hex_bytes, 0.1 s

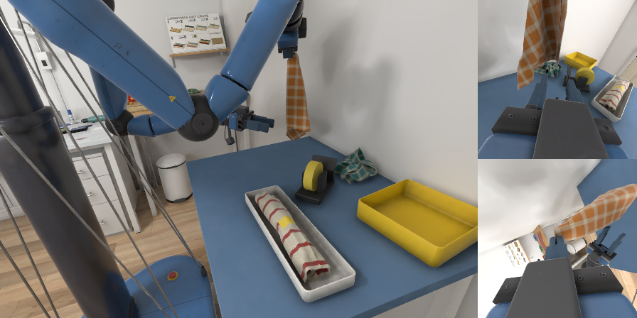R 140 31 765, 15 57 80, -10 82 -57, 2. L 72 247 772, 87 16 -46, -47 0 -88, 39. Base. Camera 397, -4 42 91, 100 10 0

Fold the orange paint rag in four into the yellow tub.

800800800800800800FFF7FF7F18617F18277FF96B800800800
